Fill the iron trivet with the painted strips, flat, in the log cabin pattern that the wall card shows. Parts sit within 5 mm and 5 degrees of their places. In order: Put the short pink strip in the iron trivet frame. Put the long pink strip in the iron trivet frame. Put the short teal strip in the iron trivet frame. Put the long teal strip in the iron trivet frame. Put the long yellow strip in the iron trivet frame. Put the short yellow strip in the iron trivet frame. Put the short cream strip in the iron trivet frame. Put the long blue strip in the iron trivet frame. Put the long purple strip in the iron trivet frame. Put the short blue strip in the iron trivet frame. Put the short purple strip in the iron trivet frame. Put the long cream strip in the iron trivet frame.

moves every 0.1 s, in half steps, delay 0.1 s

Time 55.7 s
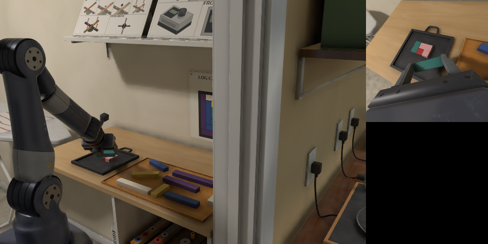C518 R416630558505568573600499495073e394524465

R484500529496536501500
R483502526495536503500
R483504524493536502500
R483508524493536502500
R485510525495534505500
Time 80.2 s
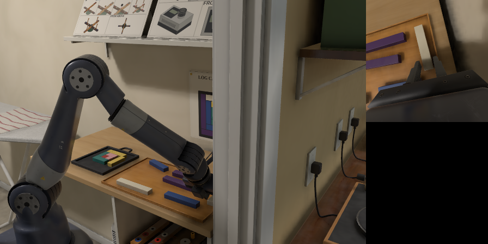C518 R515643489531582547583500445034e436536460

R498500499
hold
hold
hold
R500478500
R495456503
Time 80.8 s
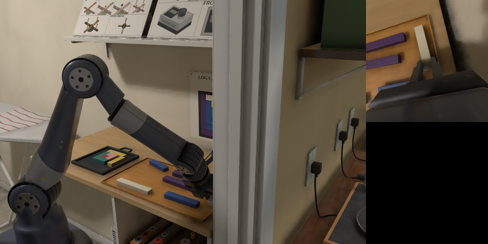C518 R515642488532582547583499445023e435536460

R473442517505500497500
R447444535512500493500
R426460551515500490500
R416480558515500490500
R413494562515500492500
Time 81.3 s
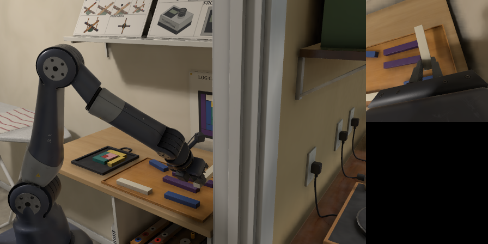C518 R502630497537576553583499444023e420529461

R411498561513502491500
R411498561510502492500
R411498563510500494500
R413498564507500496500
R413498564505500497500
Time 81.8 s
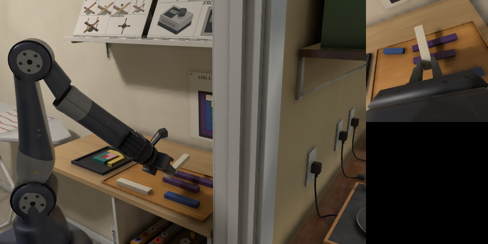C518 R478630514543568560582499443023e403525462

R413498562504500499500
R411498563502502501500
R411498563497502503500
R413500564497500505500
R414500564494500507500
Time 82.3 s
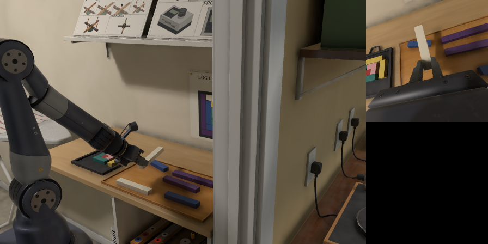C518 R454629530544568558581498441023e390524458

R417500563492502508500
R415502562489502511500
R413508564484500514500
R420518557484500514500
R438526546486500513500
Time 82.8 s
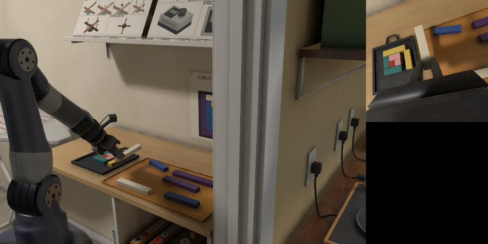C518 R430630546539579548580498440023e391524460

R464528528492500508500
R486526513
R499516504
hold
hold
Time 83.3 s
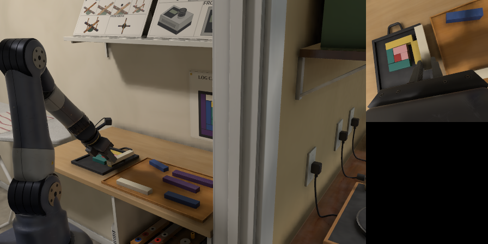C518 R423636552535583544580498440023e393525470

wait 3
R501506498
R499514498499500502500
R499516498
R500510500
R493506504
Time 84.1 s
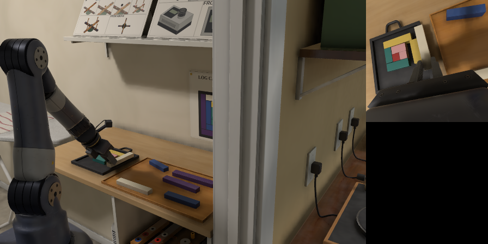C518 R423639551534583544580499440023e394525472

R485504508
R482502512
R484502512
R490506506
R498510501
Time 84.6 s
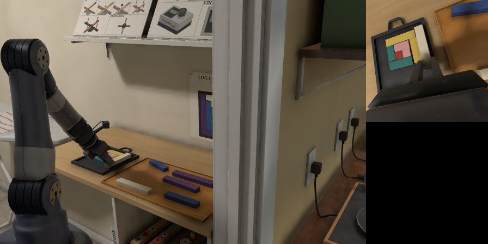C518 R420640554535583544580498440023e393526475

R501512498
R502510499
hold
R501502498
hold
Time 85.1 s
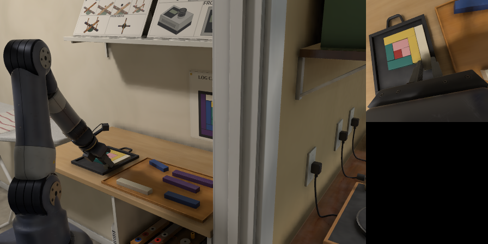C518 R420642554535583544580498440023e393526478

hold
hold
R501502498500500500510
R501502498500500500506
hold
hold
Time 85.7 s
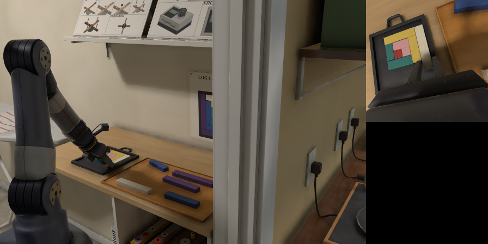C518 R419642554535583544580498440032e393526478

hold
hold
R502478499
R508456494500504500500
R530450473500516500500
R554454454499528502505
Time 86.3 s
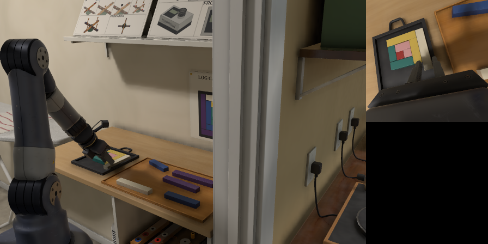C518 R420638554536583543579498439029e393525473

R567470443499534502500
R572488441500536500500
R573498437500538500500
R573498437501538498500
R573498437499538498500
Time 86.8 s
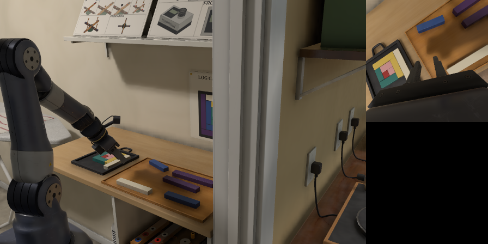C518 R437631539546583531557499418034e392524463

R573500437499538498500
R573500437501538498500
R573500435501538496500
R571500436499538496500
R571500436499538496500
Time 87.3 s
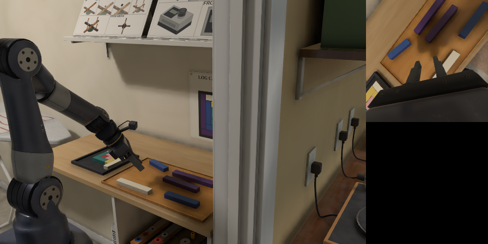C518 R456631522555582513525499403034e393524462

R573500437499538496500
R573500437499538496500
R571500436499538496500
R569500438500538494500
R571498436498538493500
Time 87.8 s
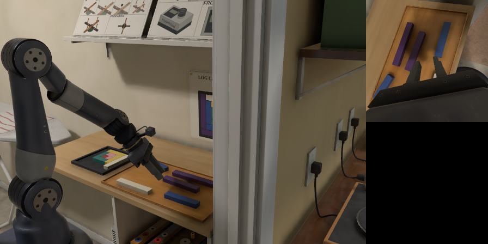C518 R475631505559581492490498401034e399525467

R571498436498538493500
R569502438498538493500
R568506440496538493500
R560512446496532493500
R547518455496526493500
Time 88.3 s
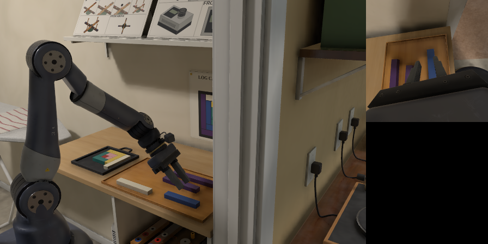C518 R494632488556577470455498411034e411527472

R528524472497516495500
R513526489499508498500
R505514497
hold
R500500500
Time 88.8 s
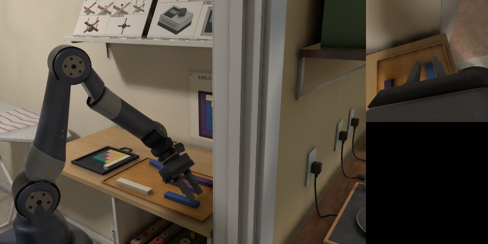C518 R501637482554574461443498418034e420531476

hold
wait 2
R498512499
R496524499498498499500
R498526499
R498522499500500500500
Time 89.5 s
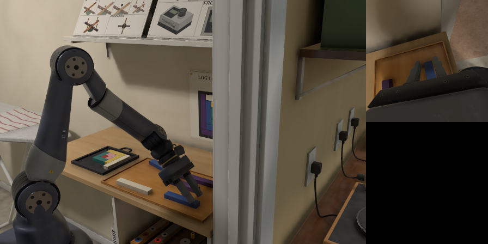C518 R501640482555574460444497417034e422532477

R498512499
hold
hold
R500500500500500500479
hold
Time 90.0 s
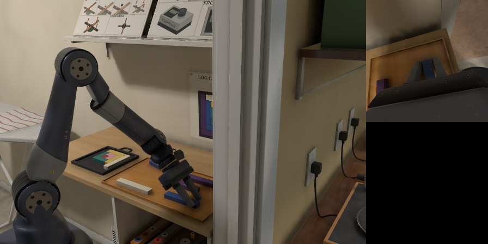C518 R500643482555574460444497417033e424533479

hold
hold
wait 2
R499476498
R496454501500498500500
R482444514500486500500
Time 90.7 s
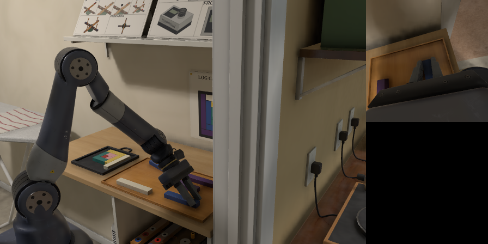C518 R501641482555574460444497417023e423532478

R468448527499474498500
R460462535499468498500
R456480540501464498500
R456490540501462498500
R456494540501462498500
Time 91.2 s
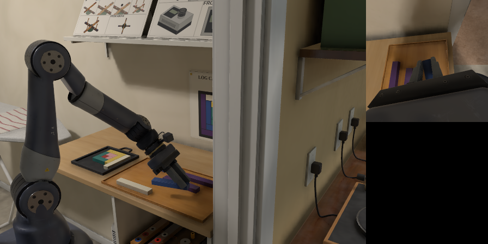C518 R492630489563573474465497406023e407526471

R456498540500462500500
R454500539500462500500
R454500539501464498500
R454500539501464498500
R456500540501462498500
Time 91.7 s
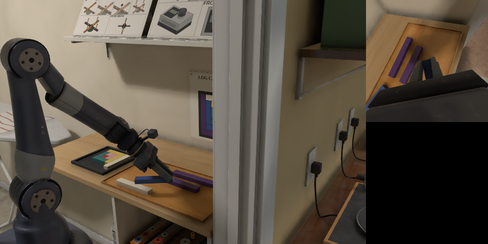C518 R480629500570572498500498400023e397524464

R456500540501462498500
R454500539501462498500
R454500539501462498500
R455500538502462501500
R455500538502464501500
